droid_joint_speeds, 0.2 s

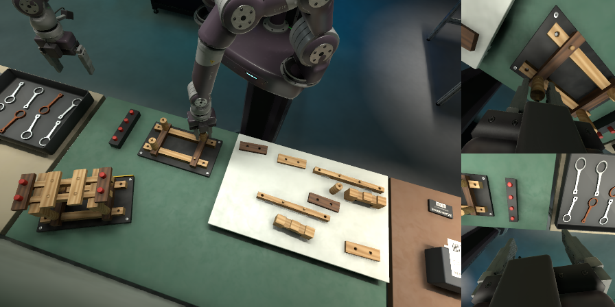R joints 25 53 -8 85 0 50 -64, 511 -397 224, 0 0 -100, 64 -77 0, 94. L joints -35 22 69 75 -1 15 91, 323 7 43, 0 1 -100, 82 -57 0, 38. Torso joints 878. Base. Camera 650 388 819, -38 -28 -88, -67 74 5

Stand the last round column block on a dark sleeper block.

[0.00, 0.00, 0.00, 0.00, 0.00, 0.00, 0.00, 0.00, 0.01, -0.31, -0.04, 0.23, 0.01, 0.12, -0.02, 0.60, 0.000, 0.000, 0.000, 0.00]
